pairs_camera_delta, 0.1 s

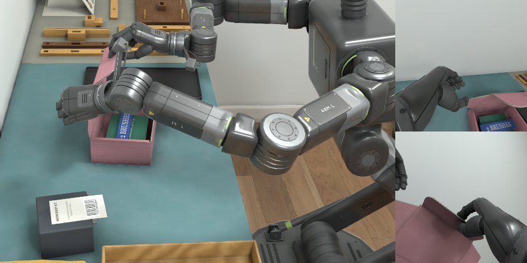R -206 -193 1542, -85 44 29, -53 -68 -51, 0, tips 17 43 123, 25 55 126, 9 54 125, -10 41 57, -22 41 51. L -261 -63 1385, -14 15 98, 99 -2 15, 28, tips 15 -25 124, 21 -68 125, 4 -68 126, -12 -69 121, -27 -71 109. Base. Camera 1722, 5 -83 -55

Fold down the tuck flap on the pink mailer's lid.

R: position x=-5 y=+21 z=+13 rotation rx=+0.3 ry=-5.1 rz=+6.8 thumb thumb_x=+3 thumb_y=+29 thumb_z=-16 index index_x=-6 index_y=-19 index_z=-9 middle middle_x=-5 middle_y=-16 middle_z=-9 ring ring_x=+0 ring_y=+1 ring_z=-1 little little_x=+0 little_y=+1 little_z=-1 | L: position x=-2 y=+1 z=+0 rotation rx=+0.0 ry=+0.0 rz=-0.1 grip=-1 thumb thumb_x=+0 thumb_y=+0 thumb_z=-1 index index_x=+0 index_y=-1 index_z=+0 middle middle_x=+0 middle_y=+0 middle_z=+0 ring ring_x=+0 ring_y=+0 ring_z=+0 little little_x=-1 little_y=+1 little_z=+0 | base forward=+0 left=+0 turn_left=+0.0
